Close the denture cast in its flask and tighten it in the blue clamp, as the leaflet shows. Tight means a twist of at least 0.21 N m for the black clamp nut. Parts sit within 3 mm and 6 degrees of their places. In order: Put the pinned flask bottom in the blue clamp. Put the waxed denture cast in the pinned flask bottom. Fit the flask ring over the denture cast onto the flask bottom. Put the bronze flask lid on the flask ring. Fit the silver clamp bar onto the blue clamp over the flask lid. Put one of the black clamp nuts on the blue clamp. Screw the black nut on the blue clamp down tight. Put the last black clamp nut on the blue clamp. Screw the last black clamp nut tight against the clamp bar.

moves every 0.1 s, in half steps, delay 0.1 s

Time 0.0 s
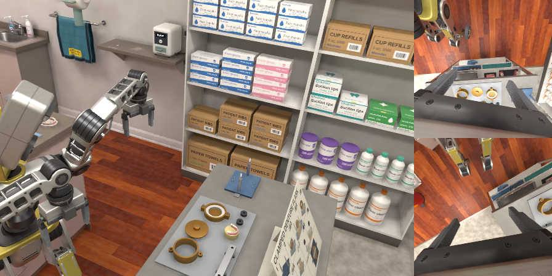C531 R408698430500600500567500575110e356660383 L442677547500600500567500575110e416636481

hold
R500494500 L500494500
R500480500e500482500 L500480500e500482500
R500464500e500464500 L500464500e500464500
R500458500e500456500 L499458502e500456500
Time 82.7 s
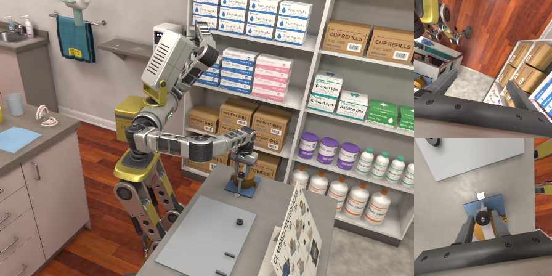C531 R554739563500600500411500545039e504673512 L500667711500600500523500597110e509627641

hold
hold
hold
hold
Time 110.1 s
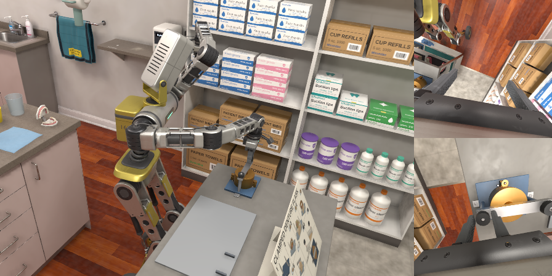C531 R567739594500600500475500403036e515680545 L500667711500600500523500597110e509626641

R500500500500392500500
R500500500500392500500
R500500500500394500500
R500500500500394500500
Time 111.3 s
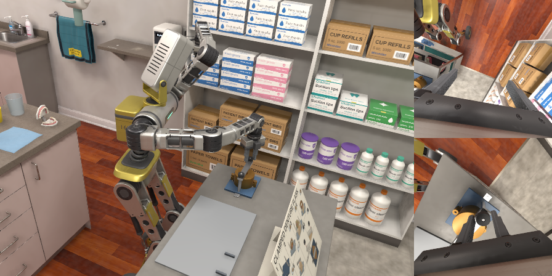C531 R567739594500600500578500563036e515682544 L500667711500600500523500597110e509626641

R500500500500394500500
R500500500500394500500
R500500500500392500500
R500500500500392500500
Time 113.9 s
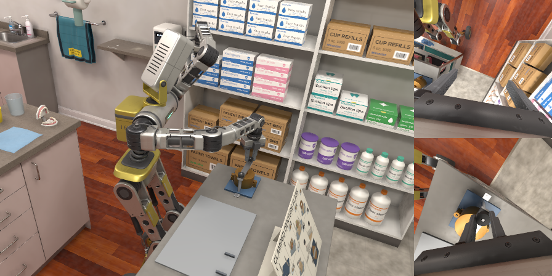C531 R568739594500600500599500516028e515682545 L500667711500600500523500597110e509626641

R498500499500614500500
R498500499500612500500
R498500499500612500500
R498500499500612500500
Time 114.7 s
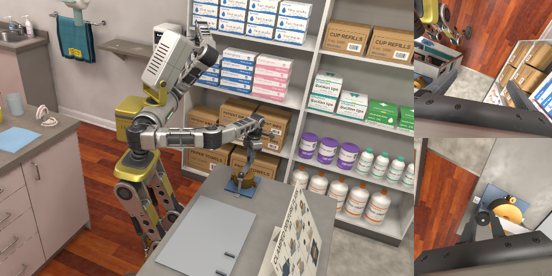C531 R568739594500600500515500401028e515680545 L500667711500600500523500597110e509627641

R497500501500612500500
R497500501500612500500
R497500501500612500500
R497500501500612500500
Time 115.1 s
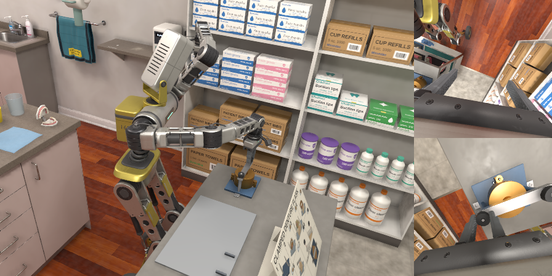C531 R568739593500600500437500422028e515679545 L500667711500600500523500597110e509627641

R499500502500612500500
R499498502500612500500
R499498502500608500500
R499498502500578500500
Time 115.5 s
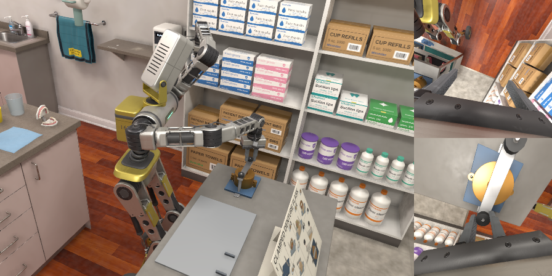C531 R568739593500600500400500504028e514678545 L500667711500600500523500597110e509627641

R499498502500544500510
R499498502500520500509
R500500500
hold
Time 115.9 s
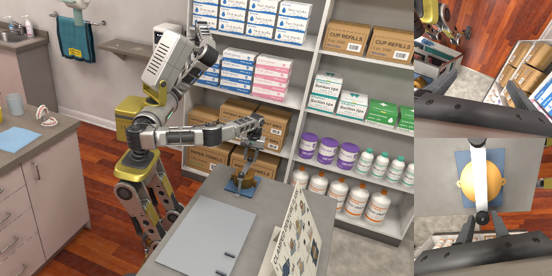C531 R567739594500600500403500525037e514677545 L500667712500600500523500597110e509627641

hold
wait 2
R500500500500454500500
R500500500500406500500
R500500500500388500500
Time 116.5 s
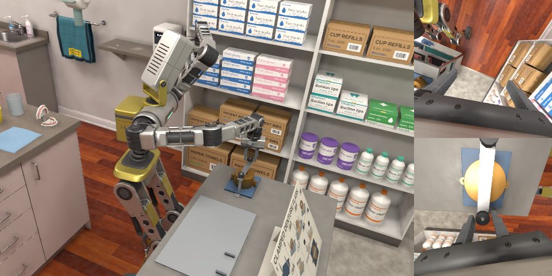C531 R567739594500600500400500502037e514677545 L500667711500600500523500597110e509627641

R500500500500388500500
R501500498500388500500
R501500498500388500500
R500500500500388500500
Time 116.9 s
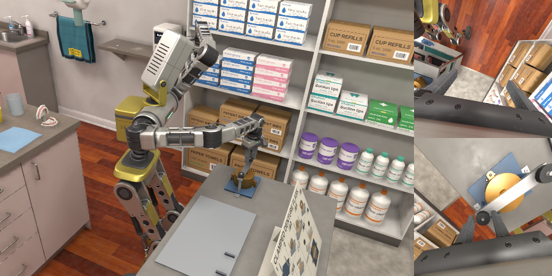C531 R568739594500600500440500420037e515679545 L500667711500600500523500597110e509627641

R500500500500388500500
R500500500500388500500
R500500500500388500500
R500500500500388500500
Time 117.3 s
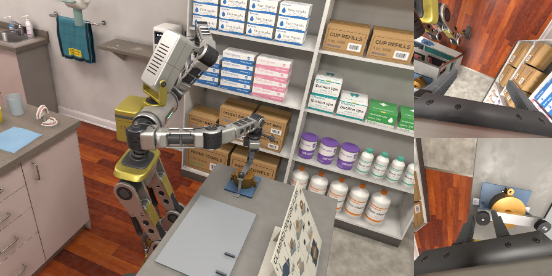C531 R567739594500600500519500402037e515680545 L500667711500600500523500597110e509627641

R500500500500388500500
R500500500500388500500
R500500500500388500500
R500500500500388500500
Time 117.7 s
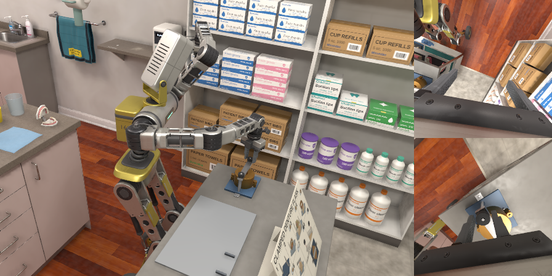C531 R567739594500600500580500440037e515681544 L500667711500600500523500597110e509627641

R500500500500388500500
R500500500500388500500
R500500500500388500500
R500500500500388500500
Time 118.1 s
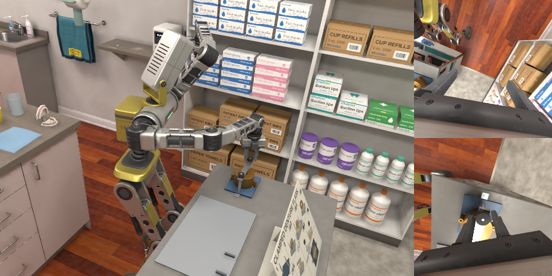C531 R568739594500600500598500519037e515681544 L500667711500600500523500597110e509627641

R500500500500386500500
R500500500500386500500
R500500500500388500500
R500500500500388500500
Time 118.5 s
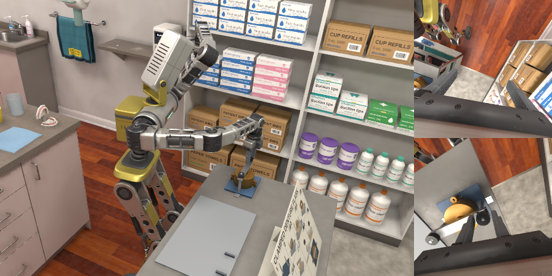C531 R567739594500600500542500591037e515682544 L500667711500600500523500597110e509627641

R500500500500388500500
R500500500500388500500
R500500500500396500500
R500500500500434500500
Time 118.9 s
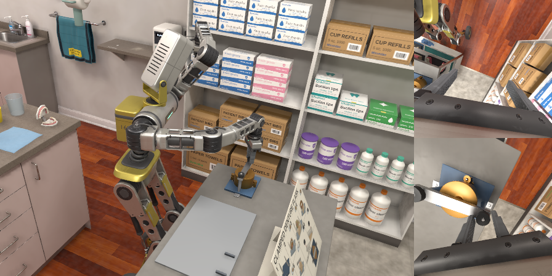C531 R567739594500600500471500596037e515683544 L500667711500600500523500597110e509627641

hold
hold
R500500500500500500480
hold
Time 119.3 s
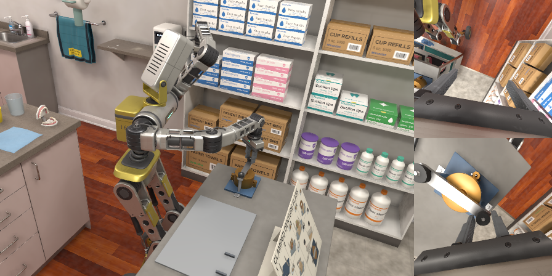C531 R567739594500600500453500588029e515683544 L500667711500600500523500597110e509627641

hold
hold
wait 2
R500500500500546500500
R500500500500594500500
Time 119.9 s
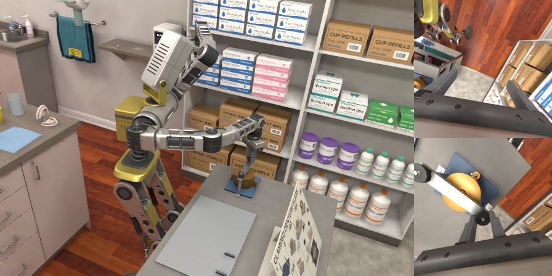C531 R567739594500600500465500594029e515683544 L500667711500600500523500597110e509627641

R500500500500612500500
R500500500500612500500
R500502500500612500500
R500502500500612500500
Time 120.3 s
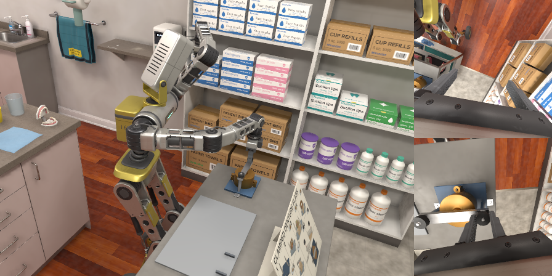C531 R567739594500600500536500593029e515683544 L500667711500600500523500597110e509627641

R500502500500612500500
R500502500500612500500
R500502500500612500500
R500502500500612500500
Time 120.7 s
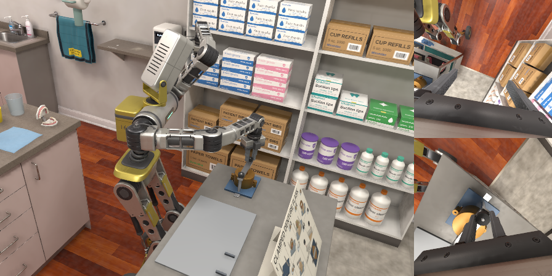C531 R568739594500600500593500536029e515682544 L500667711500600500523500597110e509627641

R500502500500612500500
R500502500500614500500
R498502499500614500500
R498502499500612500500e500492500
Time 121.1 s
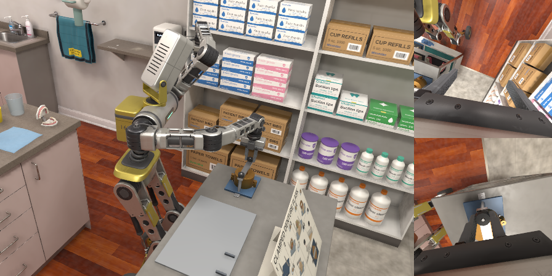C531 R568739594500600500583500445029e515682544 L500667711500600500523500597110e509627641

R498502499500612500500
R498502499500612500500
R498502499500612500500
R498502499500612500500
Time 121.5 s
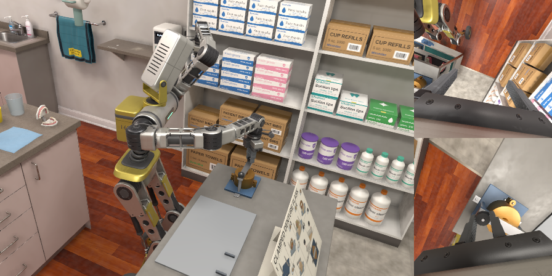C531 R568739594500600500525500403029e515680545 L500667712500600500523500597110e509627641

R497502501500612500500
R497502501500612500500
R497502501500612500500
R499502502500612500500
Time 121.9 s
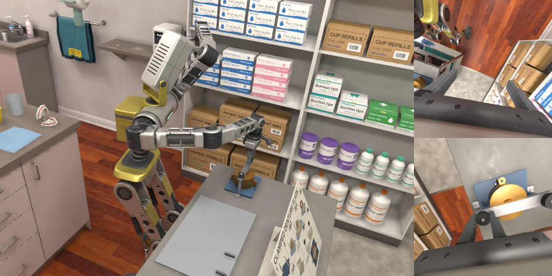C531 R568739593500600500445500416029e515680545 L500667711500600500523500597110e509627641

R499502502500612500500
R499502502500612500500
R499502502500614500500
R499502502500608500500
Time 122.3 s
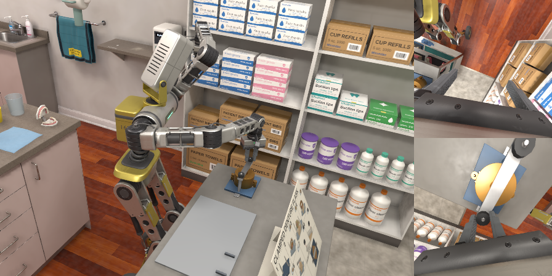C531 R568739593500600500400500496029e515678545 L500667711500600500523500597110e509627641

R499502502500578500500
R499502502500544500510
R499502502500518500508
hold
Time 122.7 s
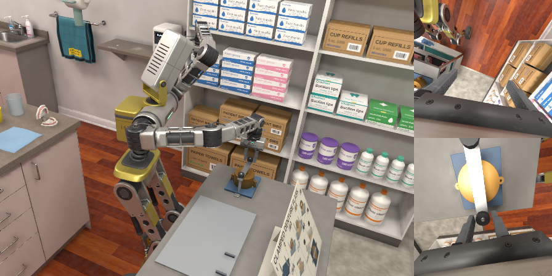C531 R567739594500600500406500534038e515678545 L500667711500600500523500597110e509627641

hold
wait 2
R501498498500456500500
R501498498500410500500
R500500500500394500500
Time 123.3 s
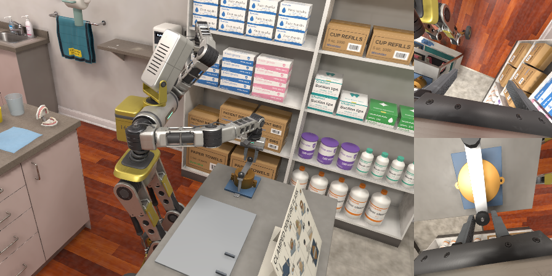C531 R567739594500600500403500522037e515678545 L500667711500600500523500597110e509627641

R500500500500392500500
R500500500500392500500
R500500500500392500500
R500500500500392500500
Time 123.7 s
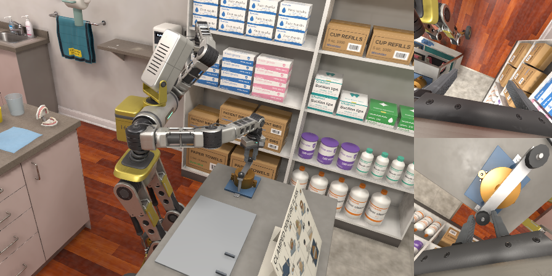C531 R567739594500600500422500437037e515680545 L500667711500600500523500597110e509627641

R500500500500392500500
R500502500500392500500
R500502500500392500500
R500500500500392500500
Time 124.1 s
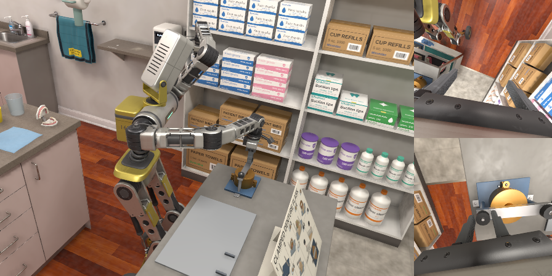C531 R567739594500600500491500400037e515681545 L500667711500600500523500597110e509627641

R500498500500392500500
R500500500500392500500
R500500500500392500500
R500500500500392500500
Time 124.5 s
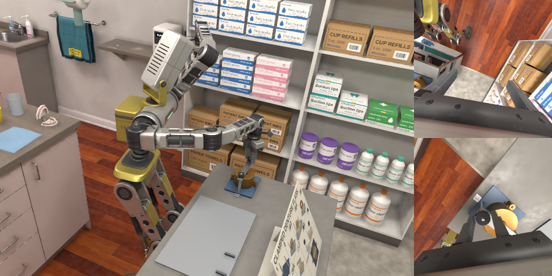C531 R567739594500600500558500418037e515681544 L500667711500600500523500597110e509627641

R500500500500392500500
R500500500500392500500
R500500500500392500500
R500500500500392500500
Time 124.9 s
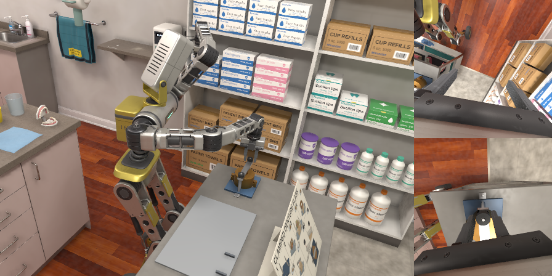C531 R567739594501600500599499485037e515682544 L500667711500600500523500597110e509627641

R500500500499392502500
R500500500499392502500
R500500500500392500500
R500500500500392500500
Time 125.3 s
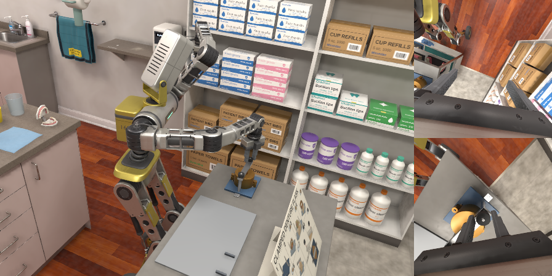C531 R567739594500600500572500569037e515682544 L500667712500600500523500597110e509627641

R500500500500392500500
R502500501500392500500
R500500500500392500500
R500500500500392500500
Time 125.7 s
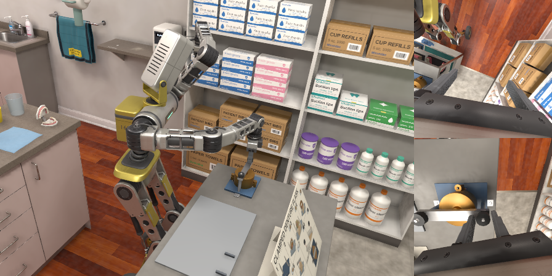C531 R568739594500600500500500600037e515683544 L500667711500600500523500597110e509627641

R500500500500398500500
R500500500500436500500
hold
hold
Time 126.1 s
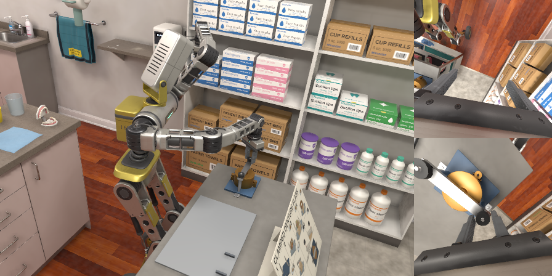C531 R567739594500600500445500583037e515683544 L500667711500600500523500597110e509627641

R500502500500500500481
hold
R500500500
hold
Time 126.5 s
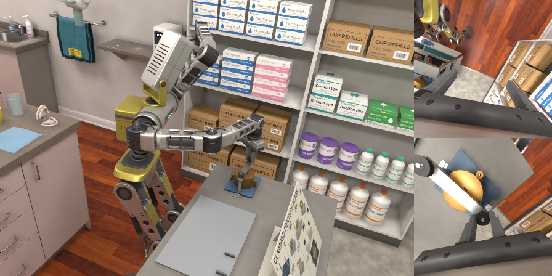C531 R567739593500600500445500583028e515683544 L500667711500600500523500597110e509627641

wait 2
R500500500500546500500
R500500500500594500500
R500500500500612500500
R500500500500612500500
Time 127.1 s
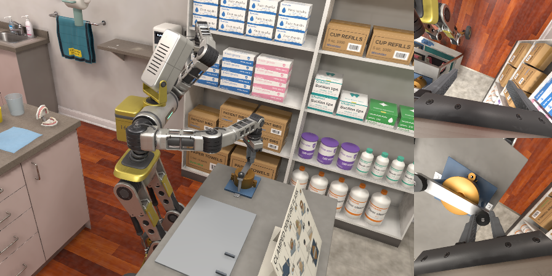C531 R567739594500600500486500599028e515683544 L500667711500600500523500597110e509627641

R500500500500612500500
R500500500502612501500
R500500500502612501500
R500500500500612500500
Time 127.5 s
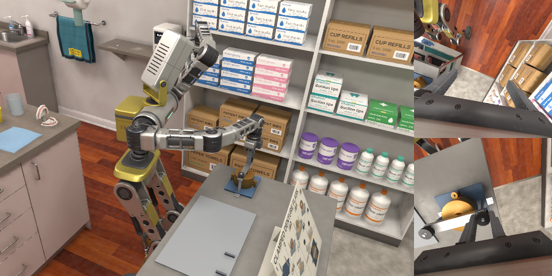C531 R567739594500600500564500577028e515683544 L500667712500600500523500597110e509627641

R500500500500612500500
R500500500500612500500
R500500500500612500500e498490499
R500500500500614500500
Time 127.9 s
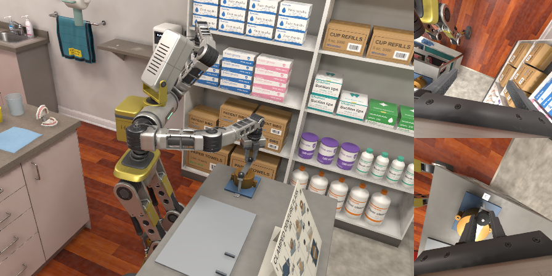C531 R568739594500600500599500515028e515682544 L500667711500600500523500597110e509627641

R498500499500614500500
R498500499500612500500
R498500499500612500500
R498500499500612500500
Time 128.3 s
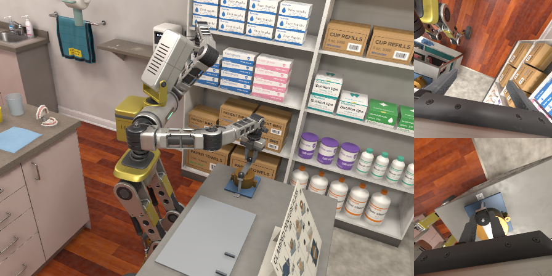C531 R568739594500600500577500436028e515681544 L500667712500600500523500597110e509627641

R498500499500612500500
R498500499500612500500
R498500499500612500500
R497500501500612500500
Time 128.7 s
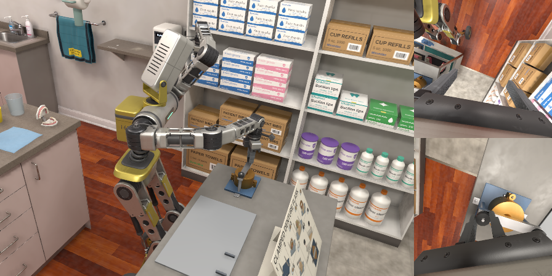C531 R568739594500600500494500400028e515680544 L500667711500600500523500597110e509627641

R497500501500614500500
R497500501500612500500
R499500502502612501500
R499500502502612501500
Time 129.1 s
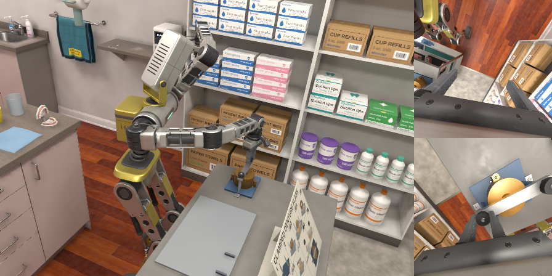C531 R568739593500600500422500438028e515679545 L500667711500600500523500597110e509627641

R499500502500612500500
R499500502500606500500
R499500502500578500500
R499500502500544500510
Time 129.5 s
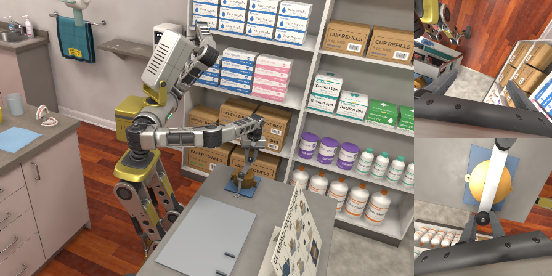C531 R568739593500600500401500512028e515678545 L500667711500600500523500597110e509627641

R499500502500520500509
hold
hold
hold
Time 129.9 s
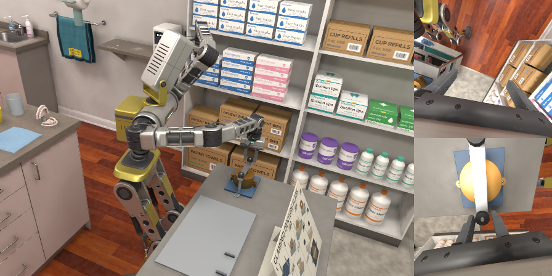C531 R567739594500600500403500525037e515678545 L500667711500600500523500597110e509627641

hold
R501500498500454500500
R501500498500410500500
R500500500500392500500
R500500500500390500500
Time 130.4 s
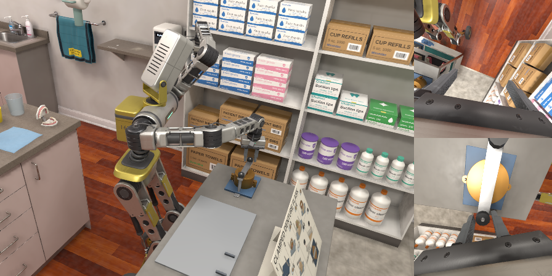C531 R567739594500600500400500493037e515679545 L500667711500600500523500597110e509627641

R500500500500390500500
R500502500500390500500
R500502500500390500500
R500500500500390500500
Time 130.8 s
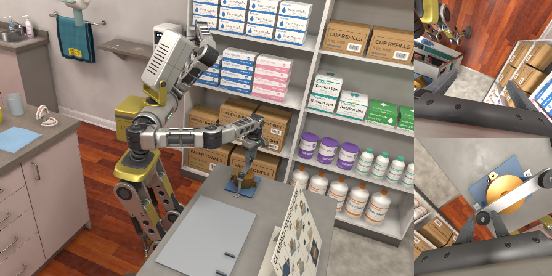C531 R567739594500600500446500416037e515680544 L500667711500600500523500597110e509627641

R500498500500390500500
R500500500500390500500
R500500500500392500500
R500500500500392500500
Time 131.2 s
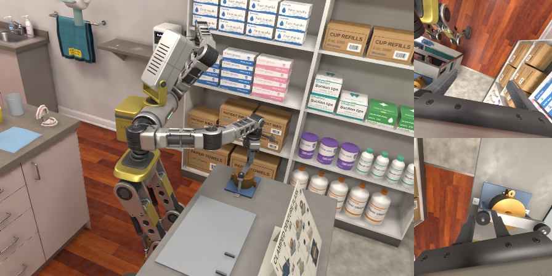C531 R567739594500600500524500403037e515681544 L500667711500600500523500597110e509627641

R500500500500390500500
R500500500500390500500
R500500500500390500500
R500500500500390500500
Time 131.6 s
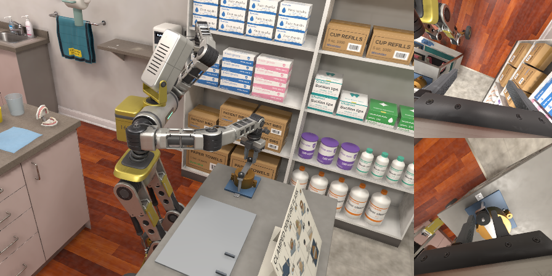C531 R567739594500600500587500451037e515682544 L500667711500600500523500597110e509627641

R500500500500390500500
R500500500500390500500
R500500500500390500500
R500500500500390500500
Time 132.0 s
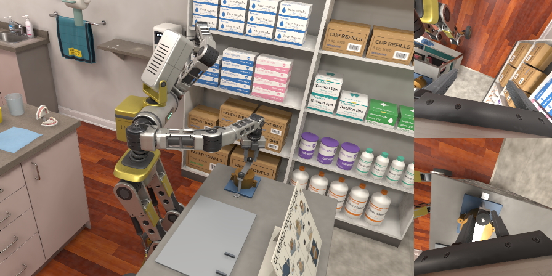C531 R567739594500600500595500531037e515682544 L500667711500600500523500597110e509627641

R500500500500392500500
R500500500500392500500
R500500500500390500500
R500500500500396500500
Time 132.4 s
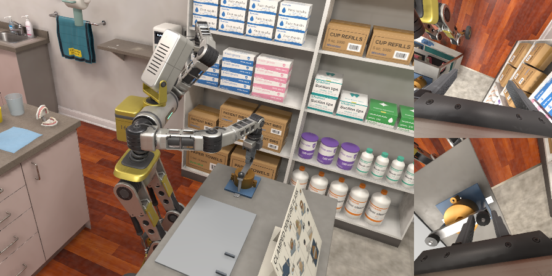C531 R567739594500600500543500590037e515683544 L500667711500600500523500597110e509627641

R500500500500436500500
R500500500500478500500
hold
R500500500500500500481
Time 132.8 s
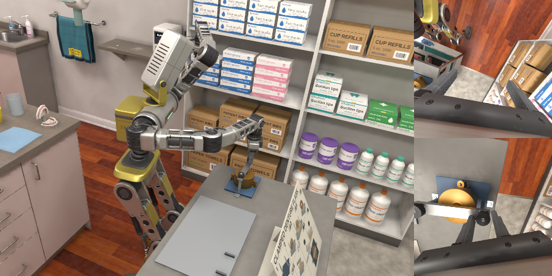C531 R567739594500600500505500600037e515683544 L500667711500600500523500597110e509627641

hold
hold
hold
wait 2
R500500500500546500500
